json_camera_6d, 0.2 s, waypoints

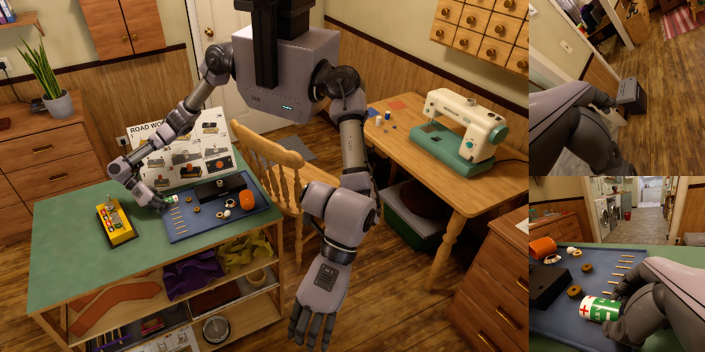R -415 107 1485, 62 38 68, 41 58 -70, 27, tips 15 25 124, 22 67 125, 5 68 125, -11 40 64, -27 38 58. L 92 266 692, 5 76 65, 56 -56 61, 96, tips 15 12 123, 26 -105 124, 5 -106 125, -16 -106 122, -40 -102 103. Base. Camera 1050, -5 -76 -65
{"right": {"position": [-0.415, 0.107, 1.485], "rotation": [0.662, -0.721, -0.203, 0.414, 0.577, -0.704], "gripper": 0.027, "thumb": [0.015, 0.025, 0.124], "index": [0.022, 0.067, 0.125], "middle": [0.005, 0.068, 0.125], "ring": [-0.011, 0.040, 0.064], "little": [-0.027, 0.038, 0.058]}, "left": {"position": [0.092, 0.266, 0.692], "rotation": [-0.824, -0.335, 0.457, 0.565, -0.557, 0.609], "gripper": 0.096, "thumb": [0.015, 0.012, 0.123], "index": [0.026, -0.105, 0.124], "middle": [0.005, -0.106, 0.125], "ring": [-0.016, -0.106, 0.122], "little": [-0.040, -0.102, 0.103]}, "base": [0.000, 0.000, 0.000]}

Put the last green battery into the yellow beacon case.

{"right": {"position": [-0.416, 0.102, 1.481], "rotation": [0.662, -0.721, -0.202, 0.414, 0.577, -0.704], "gripper": 0.012, "thumb": [0.017, 0.046, 0.118], "index": [0.021, 0.054, 0.122], "middle": [0.005, 0.058, 0.122], "ring": [-0.011, 0.040, 0.059], "little": [-0.027, 0.038, 0.055]}, "left": {"position": [0.092, 0.267, 0.692], "rotation": [-0.824, -0.336, 0.457, 0.565, -0.556, 0.609], "gripper": 0.096, "thumb": [0.015, 0.012, 0.123], "index": [0.026, -0.105, 0.124], "middle": [0.005, -0.106, 0.125], "ring": [-0.016, -0.106, 0.122], "little": [-0.040, -0.102, 0.103]}, "base": [0.000, 0.000, -0.001]}
